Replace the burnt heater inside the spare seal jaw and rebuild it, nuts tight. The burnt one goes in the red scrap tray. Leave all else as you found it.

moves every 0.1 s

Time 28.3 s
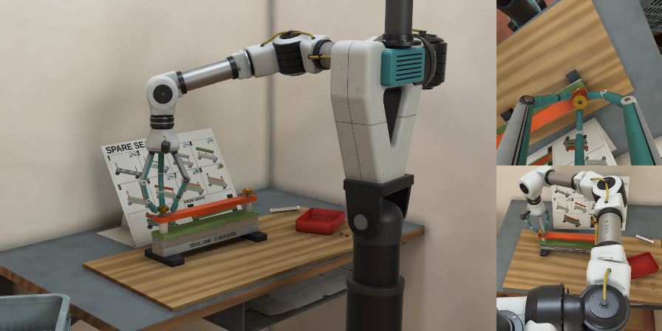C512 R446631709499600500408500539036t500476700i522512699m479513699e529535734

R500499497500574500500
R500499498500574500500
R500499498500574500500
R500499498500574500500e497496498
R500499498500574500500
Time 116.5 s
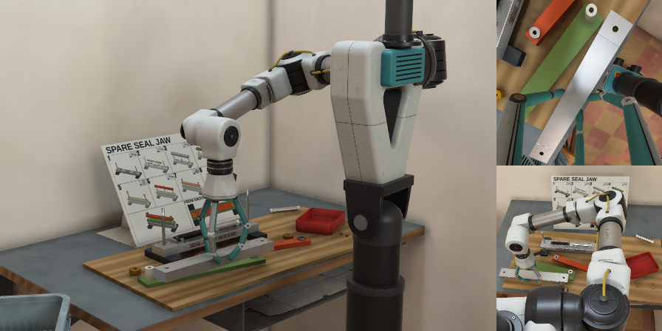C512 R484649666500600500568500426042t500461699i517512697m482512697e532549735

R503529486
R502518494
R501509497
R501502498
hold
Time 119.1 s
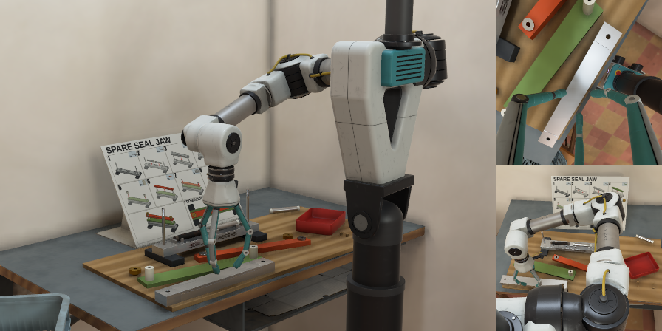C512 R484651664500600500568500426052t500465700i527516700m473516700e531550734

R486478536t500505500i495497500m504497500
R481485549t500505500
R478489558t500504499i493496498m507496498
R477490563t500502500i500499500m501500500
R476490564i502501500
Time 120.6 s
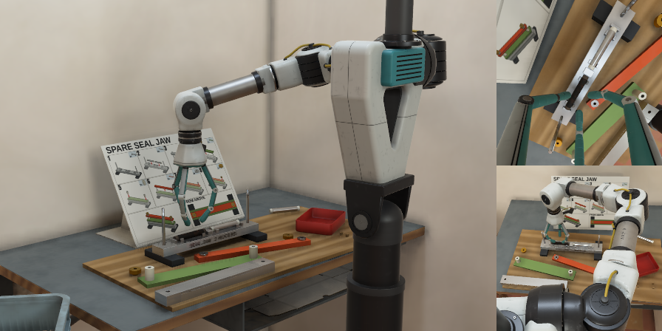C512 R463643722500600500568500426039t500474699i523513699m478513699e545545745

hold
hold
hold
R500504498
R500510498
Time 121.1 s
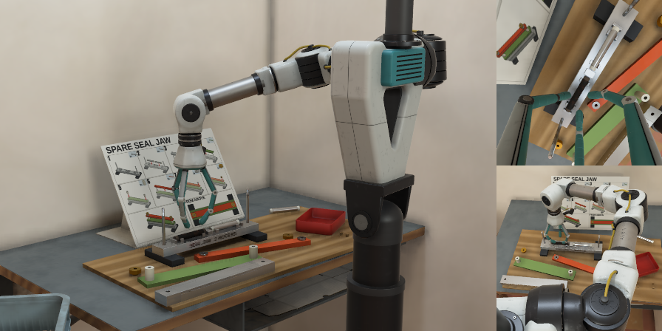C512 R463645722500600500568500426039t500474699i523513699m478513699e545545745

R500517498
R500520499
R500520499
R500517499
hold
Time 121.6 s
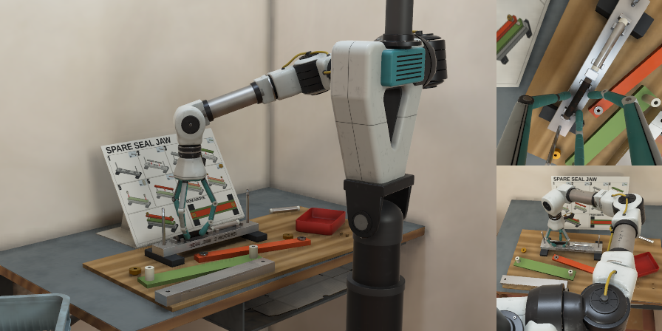C512 R463652722500600500568500426039t500474699i523513699m478513699e544549744

R500505498
hold
Rt500503500i498499500m502499500
Rt500505500i496498500m504497500
Rt500505500
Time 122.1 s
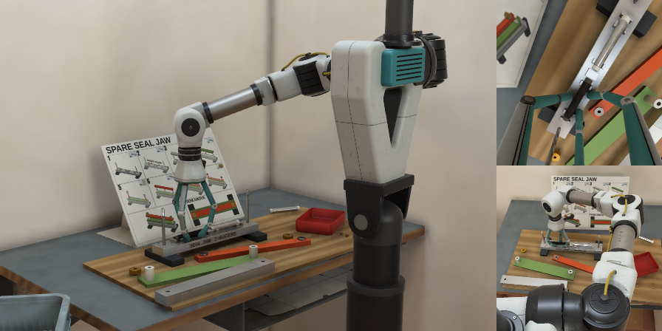C512 R462653722500600500568500426032t500478699i520512699m481511699e544550743

Rt500505500i496498500m504498500
Rt500505500i496498500m504498500
Rt500505500i496498500m504498500
Rt500500499i496498500m504498500
Rt500499500i497498500m504497500
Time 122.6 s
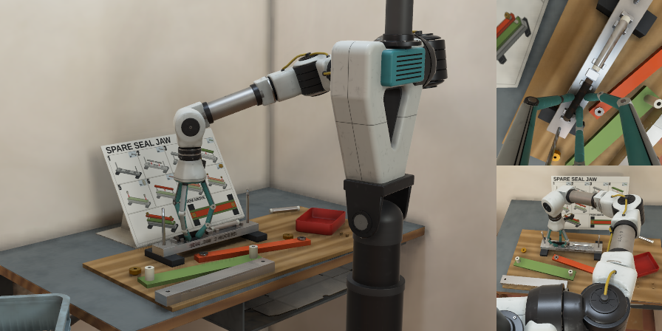C512 R462653722500600500568500426022t500481699i514509699m486509700e544550743

Ri496497500m504497500
Rm504497500
Ri496497500m505497500
Ri501500500m505497500
Ri501500500m505496500
Rm506496499
Rm506495499
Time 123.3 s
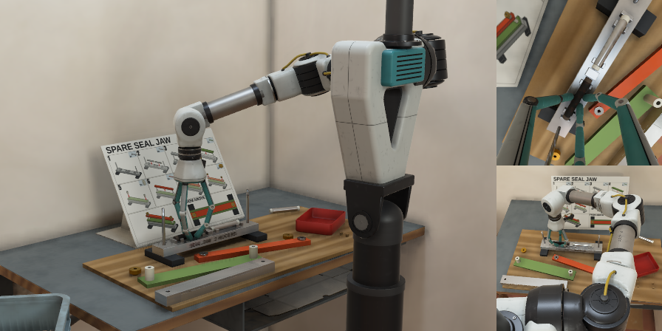C512 R462653722500600500568500426017t500480700i512507700m492506701e544550743

Rm506495499
Rt500505498i496497498m506495497
Rt500509497i490494496m510492495
Rt500513496i486492495m515489493
hold
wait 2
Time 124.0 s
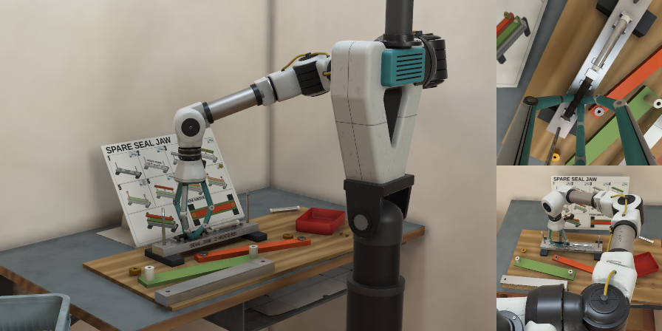C512 R463653722500600500568500426009t500482699i506506698m496506699e544550743

R500494499
R500489499
R500483499
R500477499
R501468498
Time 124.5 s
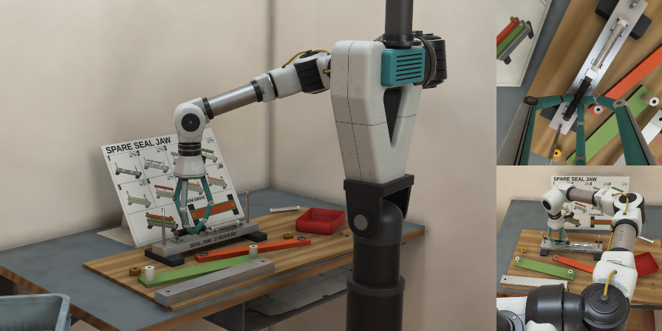C512 R462649722500600500568500426009t500482699i506506698m497506699e544548744

R501458498
R502445499500499500500
R506436502500498500500
R516438508500496500500e521468513
R528447516500495500500e532470518
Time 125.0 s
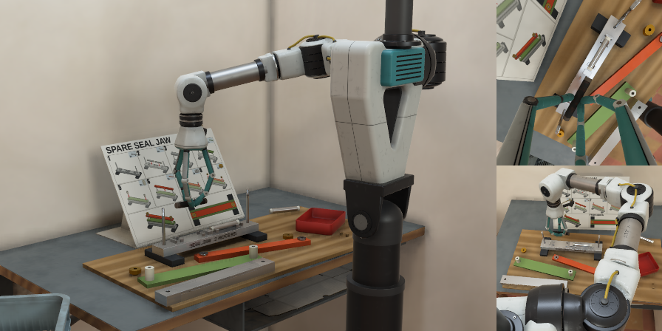C512 R463632722500600500569500427009t500482699i506506698m497506699e548538747

R543465525500494500500
R554482532500493499500
R562494537500492499500
R564500539500492499500
R565503539500492500500
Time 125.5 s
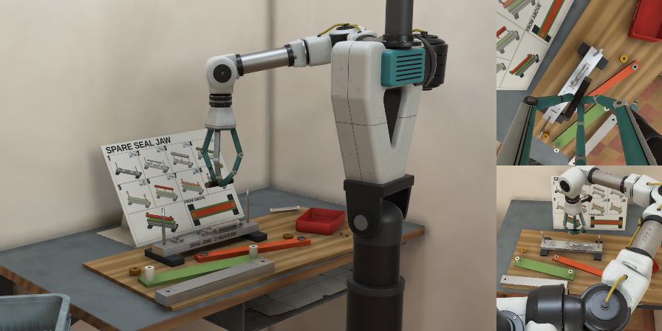C512 R484621736499600501576501435009t500482699i506506698m497506699e570532756

R565504539500492500500
R565504539500492499500
R566504539500492499500e568503505
R565504539500492499500e569502500
R565504539500492499500e568502496
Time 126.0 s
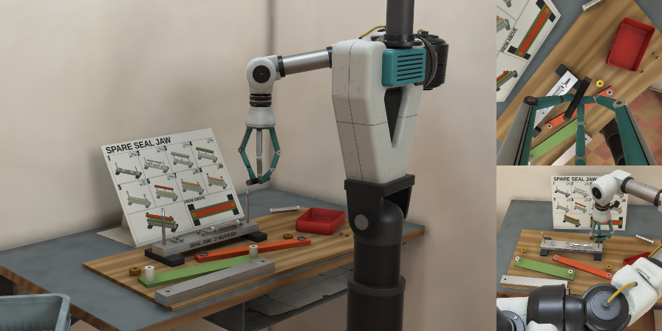C512 R510623752499600500582501443009t500482699i506506698m497506699e598534759

R565504539500492499500e565503493
R565504539500492499500e564504489
R565504539500493499500e562505486
R565505539500493499500e557504485
R564510538500493499500e553504483
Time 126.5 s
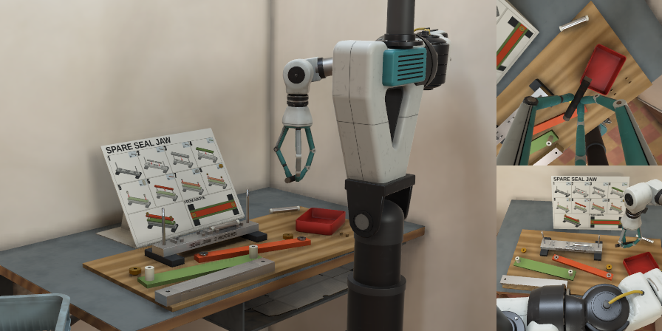C512 R536625768500600500588500452009t500482699i506506698m497506699e623535755

R560519536501493500500m510489494
R550534529501493500500
R538548522501494500500
R524554513
R512552506
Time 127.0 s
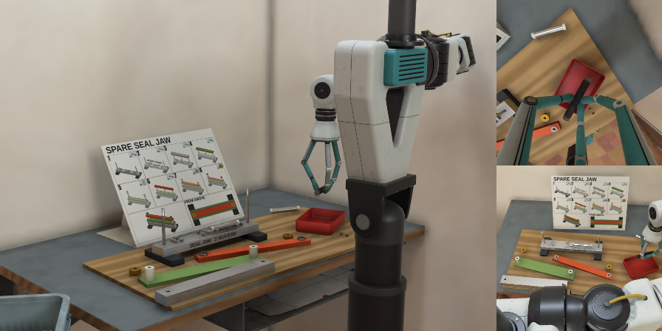C512 R555640780500600500592500460009t500482699i506506698m497505699e634538751

R504541501
R501529499
R500516498
hold
hold
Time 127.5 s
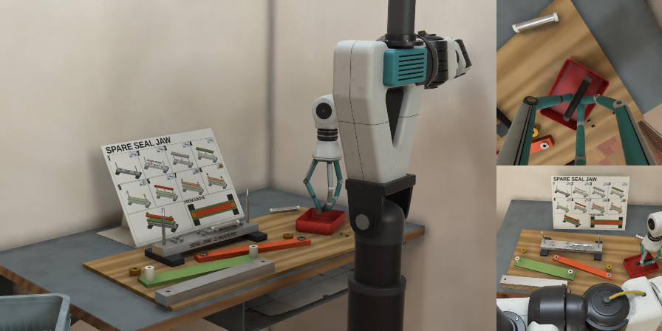C512 R556652781500600500592500461009t500482699i506506698m497505699e632541752

hold
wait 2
R500503498
R500509498
R499518497
R499524497
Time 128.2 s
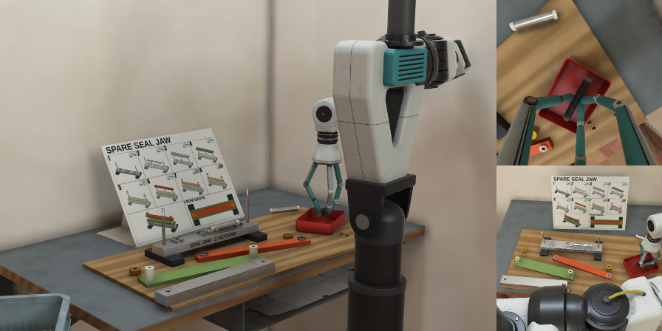C512 R556655781500600500592500461009t500482699i506506698m497505699e631541752

R499525497
R500520497t500509497i493495497m507492496
R500512497t500503499i498498499m502497499
R500505498t500499500i501500500m499500500
Rt500499500i501501500m499501500
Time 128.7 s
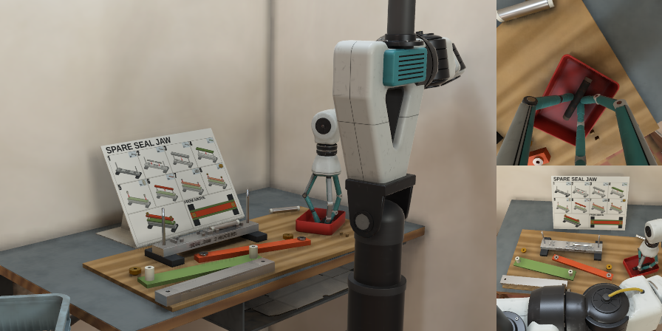C512 R556662780500600500592500461011t500480699i507506698m496506699e628544753

Rt500499500i502501500m498501500
Rt500498500i502501500m497501500
Rt500494500i507503500m492503500
Rt500493500i508503501m485506500
Rt500493500i507503501m484506500
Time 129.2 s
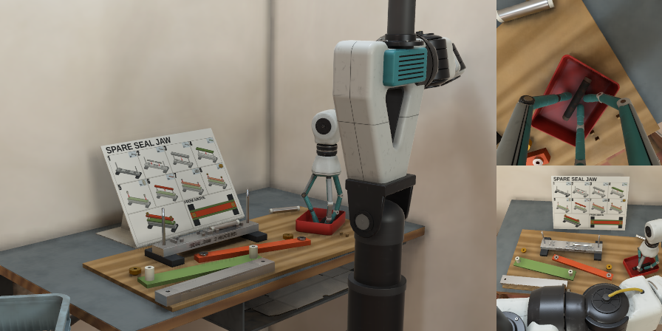C512 R556662780500600500592500461025t500475699i514509698m488509699e628544753

Rm487504501
Rt500503501i503501501m497500501
Rt500503501m502499501
Rt500504500
Rt500503499i498498499m502498499
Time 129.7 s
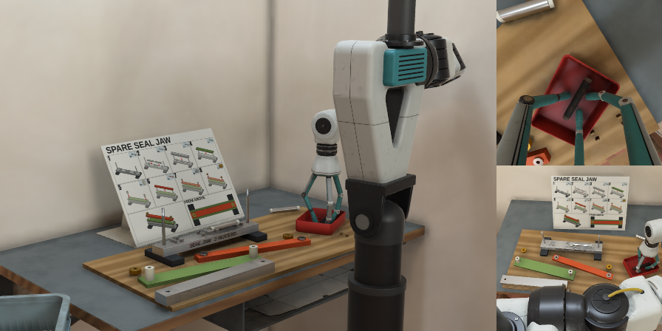C512 R556662780500600500592500461034t500474700i518511699m480512699e628544753

Rt500507498i493495498m507495498
Rt500510497i488493496m512493496
Rt500509497i489494496m512493496
Rt500505499i494496499m504498499
Rt500497502i506501503m491503503
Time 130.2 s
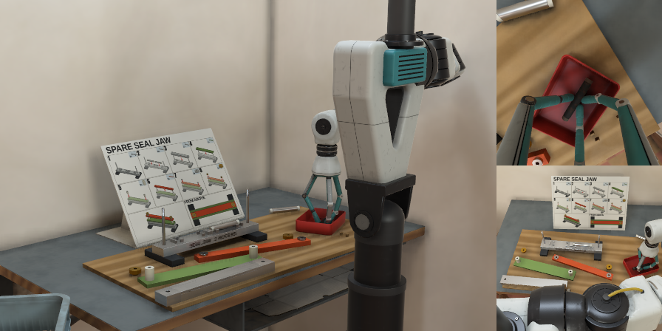C512 R556663780500600500592500461014t500481698i508507697m491507696e628544753

hold
Ri505501501m494503502
Rt500500501i506503500
hold
R500497498
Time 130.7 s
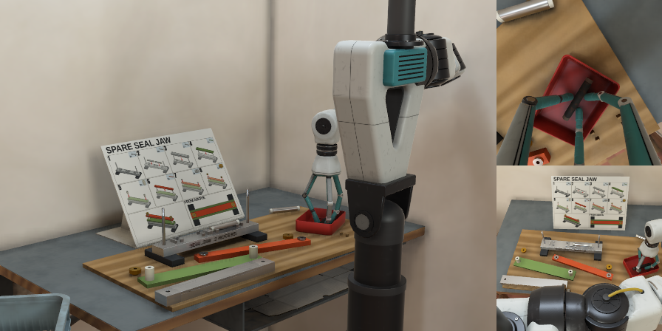C512 R556662780500600500592500461026t500480699i516509699m483510699e628544753

R500492498e501496500
R500482498500502500500e504494499
R500470499500505500500t500498499i502501500m498501500e510490497
R499464500500509500500t500495500i504502501m496502501
R497465503500513500500t500495500i504502501m495502501
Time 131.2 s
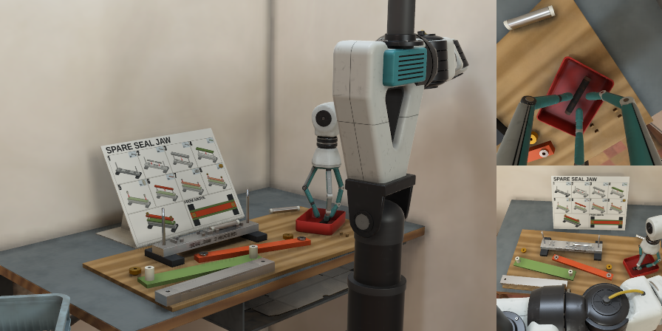C512 R556657780500600500591500458031t500478699i519511699m481511699e630541752

R491472510499516500500m497502500
R483481521499518500500
R474487533500519500500
R467491544500520500500
R461491551500521500500
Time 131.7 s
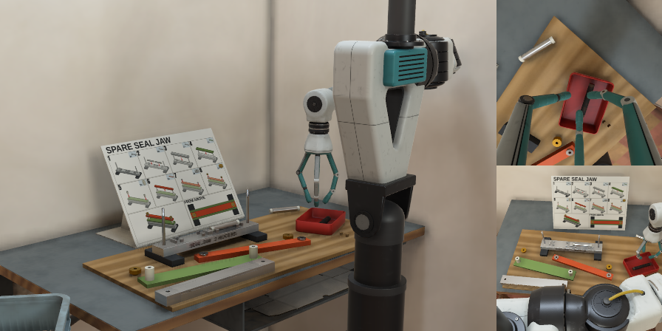C512 R549648790500600500577500436038t500474700i522513700m478513699e624540755

R459491555500521500500
R459492555501521500500e437507511
R460495553501520500500
R466503545501520500500
R473514534501519500500
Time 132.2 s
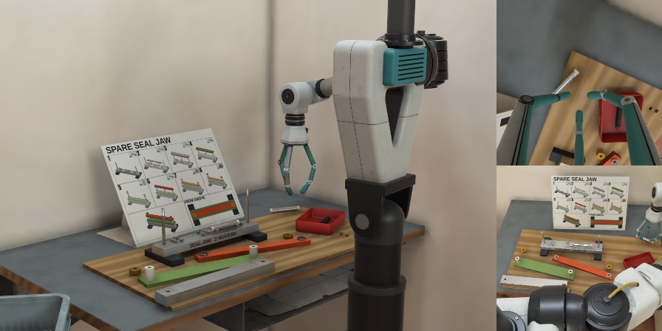C512 R533646812500600499556499417038t500474700i522513700m478513699e599544759

R483522522502519500500
R491523511502517500500
R497517504502514500500
hold
R500502499
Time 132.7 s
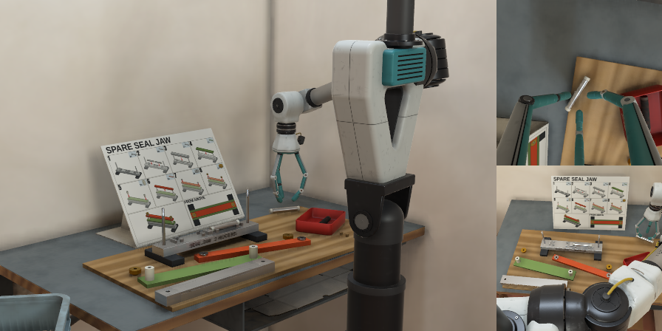C512 R529654818500600500537500407038t500474700i522513700m478513699e589550758

hold
hold
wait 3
R501498497
hold
hold
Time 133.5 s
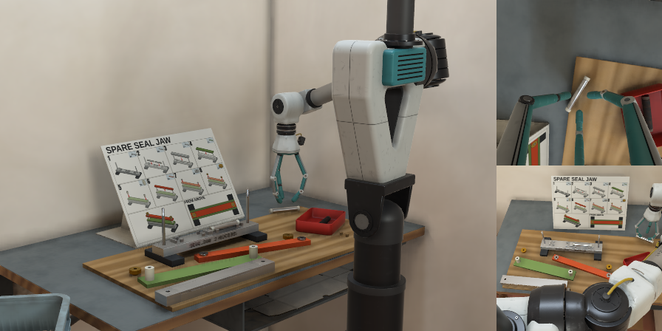C512 R529654818500600500536500407038t500474700i522513700m478513699e589550758

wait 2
R501503498
R501509498500501500500
R501515498
R500519498
R500518498
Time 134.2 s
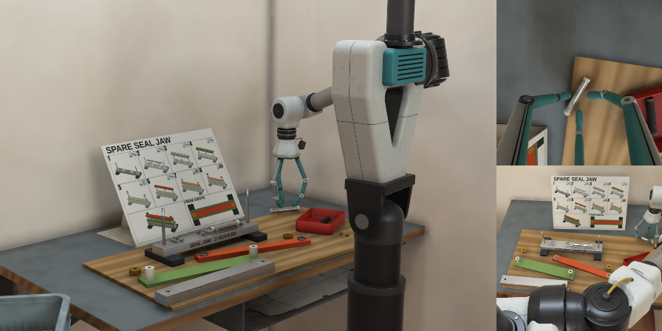C512 R529658818500600500535500406038t500474700i522513700m478513699e587552758

R500516498
R500509498
hold
hold
Rt500503500i497498500m502498500
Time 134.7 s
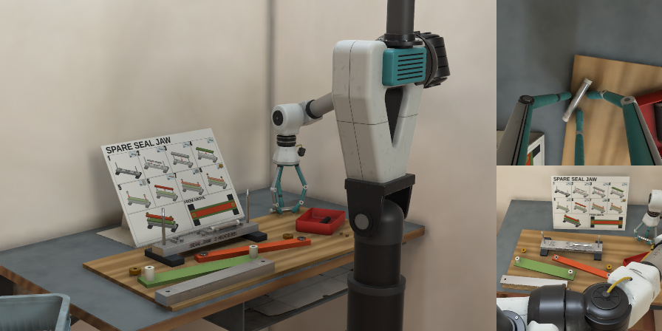C512 R529663818500600500535500406038t500474700i522512700m478513699e586555757

Rt500505500i495497500m504497500
Rt500505500
Rt500505500i495497500m504498500
Rt500505500i495497500m504498500
Rt500505500i495497500m504498500
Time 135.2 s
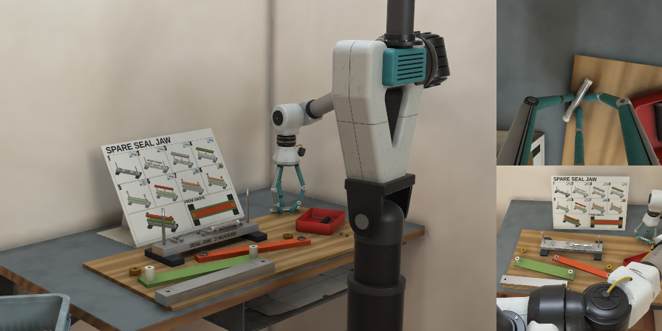C512 R529663818500600500535500406022t500482700i514508700m484509699e586555757

Rt500500499i499500500m504498500
Rt500500499m504497500
Rm504497500
Rt500499500m505497500
Rm505497499
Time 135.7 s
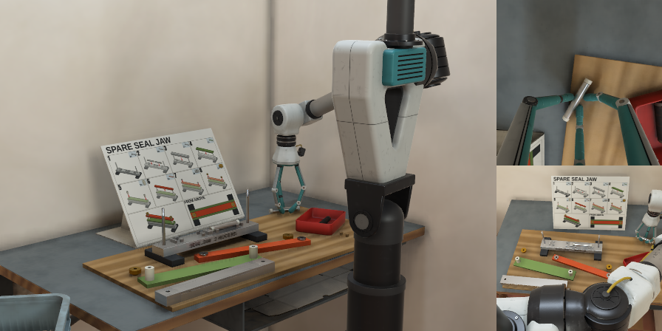C512 R529663818500600500535500406020t500481699i514509700m488508700e586555757

Rm505496499
Rm505496500
Rt500502500i497497499m502498499
Rt500507498i492494497m506495497
R501499498t500511496i487492495m511492494
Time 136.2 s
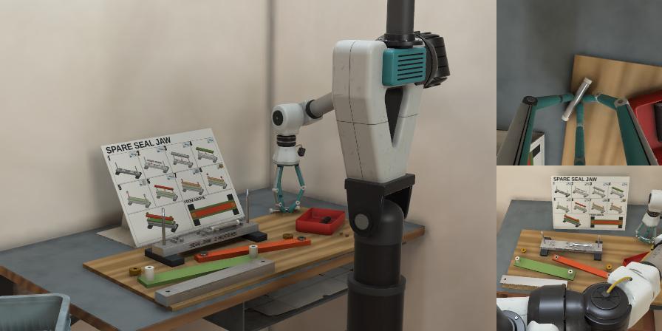C512 R529663818500600500535500406014t500480699i510506699m493506699e586555757

Rt500512496
Ri491493496m510491495
hold
Ri493493497
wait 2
R500493498
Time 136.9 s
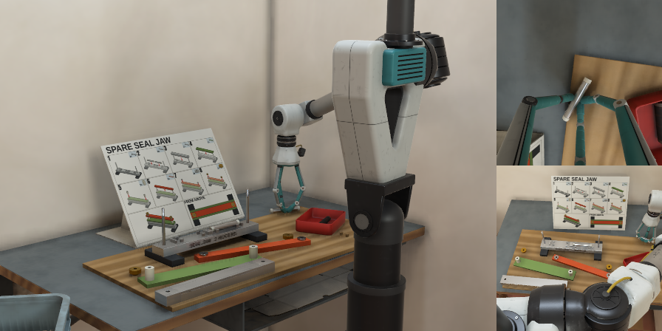C512 R529663818500600500535500406009t500481699i506505698m496505698e586555757

R500488498
R500482498
R501477498
R501469498m508490496
R500459498
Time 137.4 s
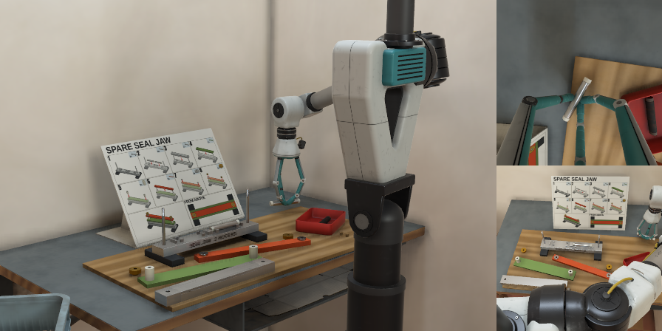C512 R529656818500600500535500406009t500481699i506505698m496505698e588551758

R500446497
R499436496500499500500
R494431489500497500500
R489433480500496500500
R479444466499495500500e507473501
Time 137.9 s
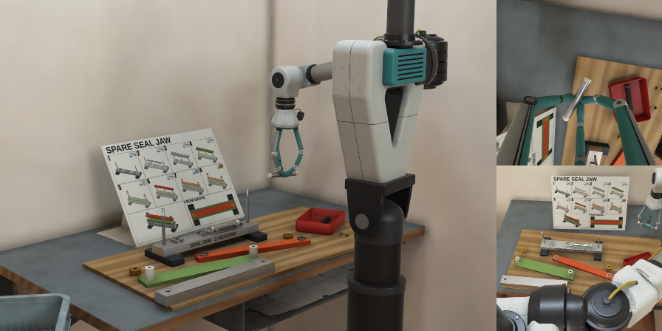C512 R527632815499600501538501407009t500481699i506505698m496505698e595540759

R470459454499494499500i494492496m508489495e499478500
R463475444499494499500
R459487438500494499500
R458493436500494500500
R458496436500493500500i494493497m507490496
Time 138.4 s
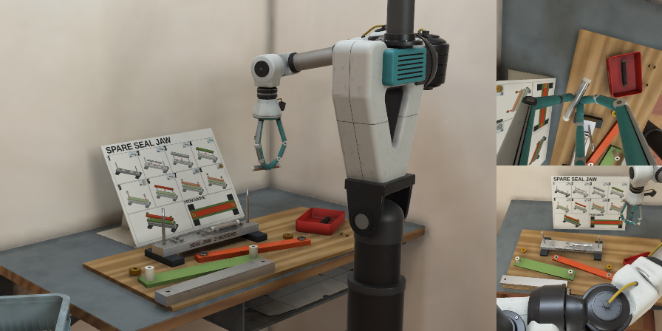C512 R512624793500600501545500411009t500481699i506504697m496505698e594533759

R458497436499493500500
R457497436499493500500
R457498436499493500500e470497497
R458497436499493500500
R458497435500493500500
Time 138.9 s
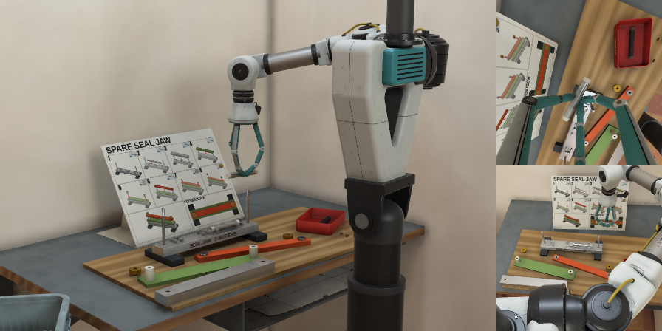C512 R496623771500600500553500415009t500481699i506504697m496505698e583532759

R458497435500493500500
R457497436500493501500
R458497436500494501500t500512497m506489496
R458497436500494501500
R458499436500494500500
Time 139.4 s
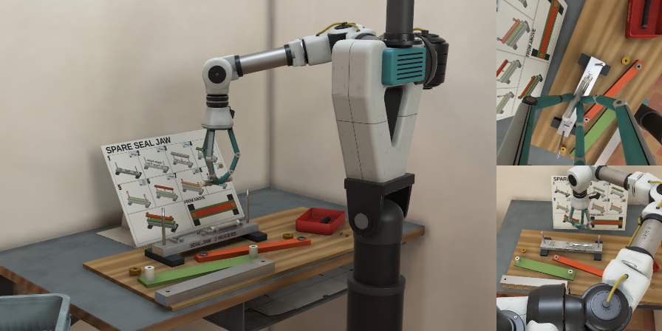C512 R478623743500600500561500421009t500480699i506504697m496504698e566531755

R459505438499494500500
R461515441499494500500e452506480
R468532451500495501500
R476545463500495501500i495493498
R486552477
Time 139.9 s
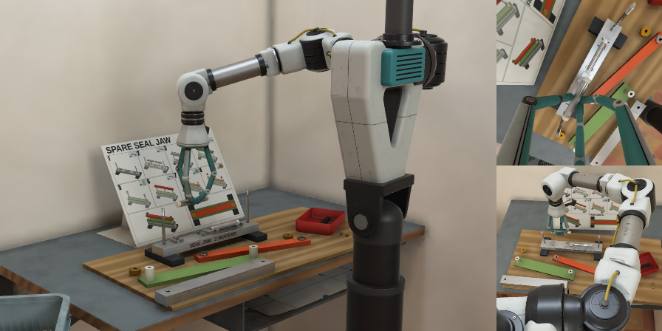C512 R464633723500600500567500426009t500480699i506504698m496504698e548535747

R494550488
R499540495
R500528499
R501516499
hold
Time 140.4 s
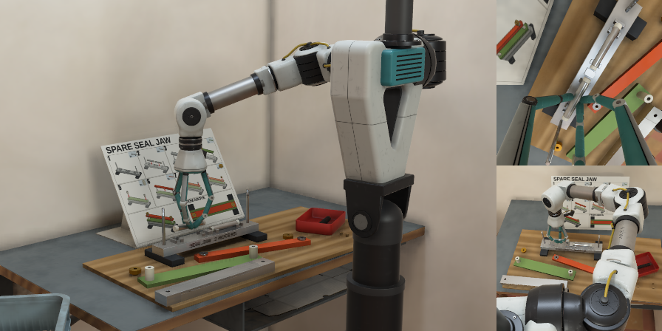C512 R463647722500600499568500426009t500480699i506504698m496504698e544543745

hold
R500499498501500500500
Rt500513496i496493497m505489496
hold
hold
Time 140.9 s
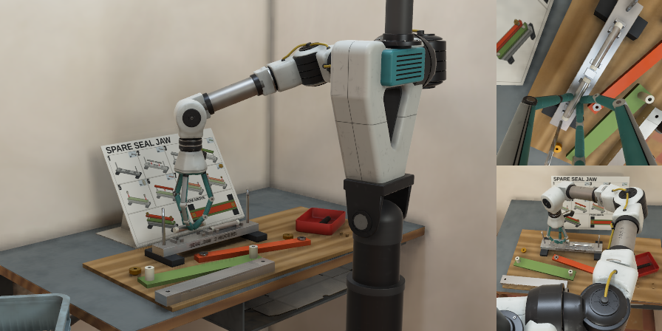C512 R463647722500600500568500426009t500480699i506504697m496504698e544544744

hold
hold
R500499499
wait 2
R501502499
R501505498500501500500
R501508498
R501509497
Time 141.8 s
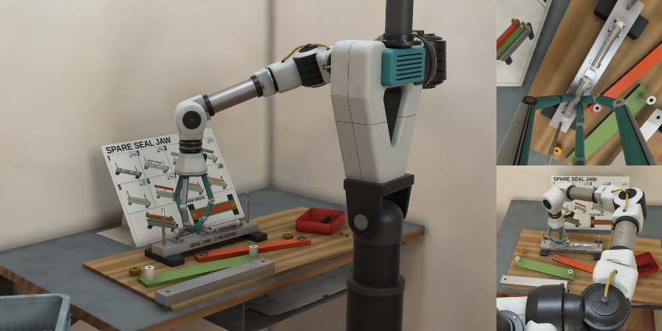C512 R463649722500600500567500426009t500480699i506504697m496504698e544545744

R501508497
R501507498
R500507498i497493498m505489497
R500506499t500510497i498495499m504492498
R500504498t500503499i499498499m501497499
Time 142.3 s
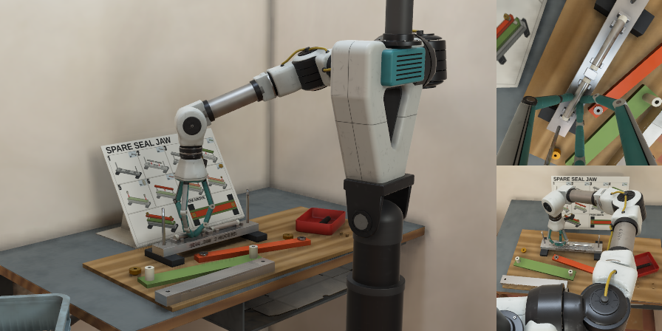C512 R463653721500600500567500426010t500480699i506504698m496504698e543547744

Rt500499500i500500499m500500499
Rt500499500i501500500m499500500
Rt500499500i502501500m498501500
Rt500498500i503501500m497501500
Rt500494500i508504501m492503500
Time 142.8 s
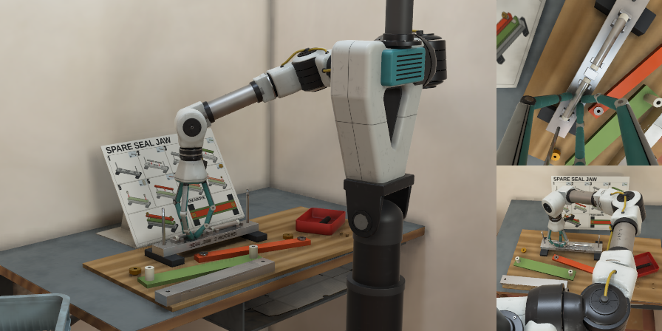C512 R463653721500600500567500426017t500477699i509506697m493506698e543547744

Rt500494500i511506501m486506501
Ri509505501
Rt500499500i505503501
Rt500502500i502501501
Ri502501501m499501500
Rt500504500
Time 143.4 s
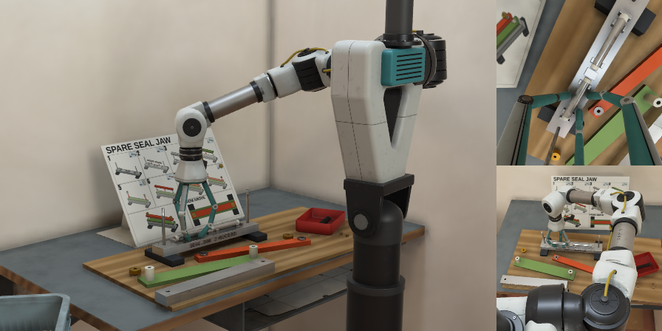C512 R463653721500600500567500426036t500473699i520512699m480512699e543547744

Rt500503499i496497499m505497499
Rt500507498i490494497m510494497
Rt500500501i502501500m498501500
Rt500498501
hold
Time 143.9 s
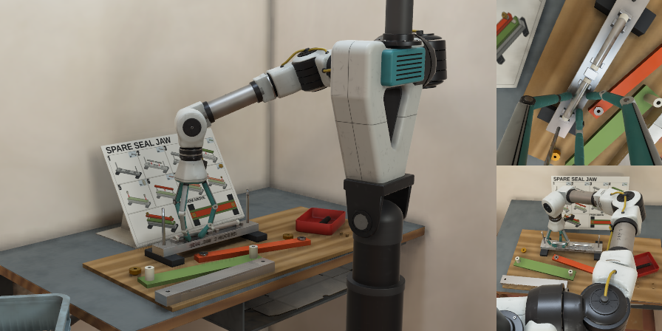C512 R463653721500600500567500426033t500477699i519511699m481511699e543547744

Rt500499500m498501501
hold
R500496499
R500490499
R500480499t500494500i505503500m495503500
R501468498t500488500i510506500m490506500
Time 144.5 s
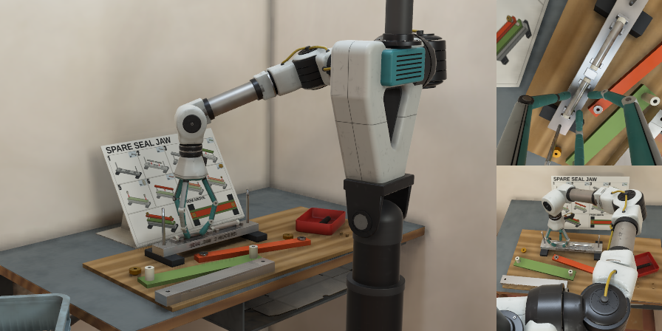C512 R463650722500600500567500426044t500471699i524514699m476514700e543546744

R503464493t500485500i514508500m486508500
R505468485t500486500i513507500m487507500
R510481472
R514494459
R520505446
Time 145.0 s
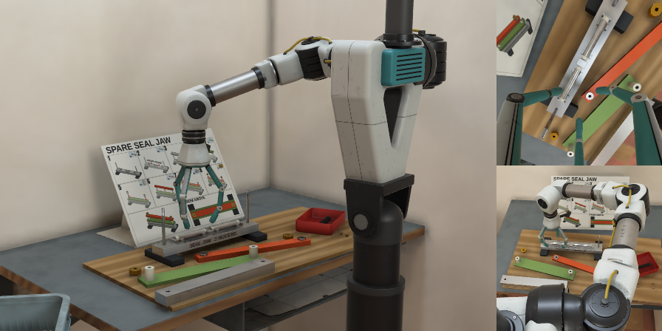C512 R466641713499600500567501426077t500455699i539522699m461522700e545540745

R523511436
R526514430e486502491
R526515428e481504487
R527515428500499499500
R526514428
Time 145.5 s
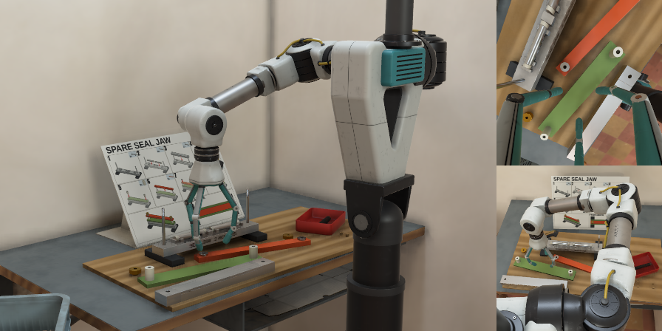C512 R476647686499600500567501426077t500455699i539522699m461522700e539541741

R525514432
R522512439
R518509450
R514507463
R509504476
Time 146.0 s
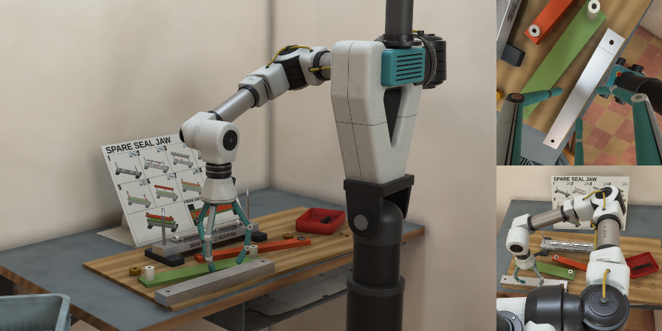C512 R484652665500600500567500426077t500455699i539522699m461522700e530545734

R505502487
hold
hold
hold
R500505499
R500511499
